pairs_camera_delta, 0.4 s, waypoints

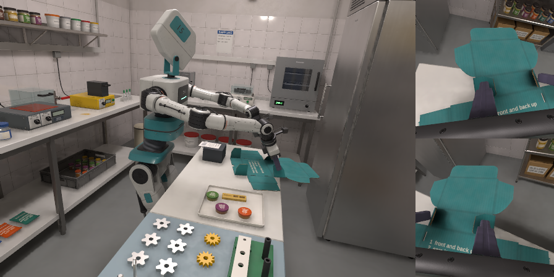R 355 146 1253, 39 77 51, 5 54 -84, 0. L 353 88 1415, 40 91 8, -1 9 -100, 0. Base. Camera 566, 7 -94 -33

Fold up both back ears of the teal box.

R: position x=-41 y=-50 z=-41 rotation rx=+4.6 ry=+23.0 rz=+15.0 grip=+40 | L: position x=-38 y=-48 z=-19 rotation rx=-7.7 ry=-22.7 rz=+7.8 grip=+40
